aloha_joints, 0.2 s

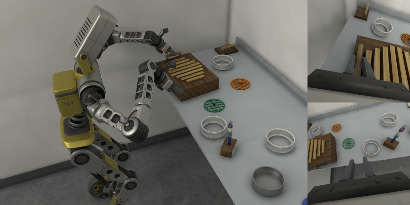R joints 101 66 -68 127 -101 89 55, 441 -239 249, 66 6 -75, 9 -100 0, 26. L joints 80 58 -73 102 -129 72 55, 586 311 122, 69 11 -72, 16 -99 0, 21. Torso joints 362. Base. Camera 67 -1477 1174, 16 78 -61, 96 -26 -8
[1.388, 1.021, -1.278, 1.784, -2.253, 1.251, 0.955, 0.19, 1.768, 1.158, -1.191, 2.223, -1.770, 1.556, 0.953, 0.24, 0.362, 0.000, 0.000, 0.000]

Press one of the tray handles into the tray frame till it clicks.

[1.417, 1.015, -1.260, 1.774, -2.212, 1.287, 0.928, 0.15, 1.768, 1.158, -1.191, 2.224, -1.771, 1.555, 0.952, 0.24, 0.362, 0.000, 0.000, -0.001]
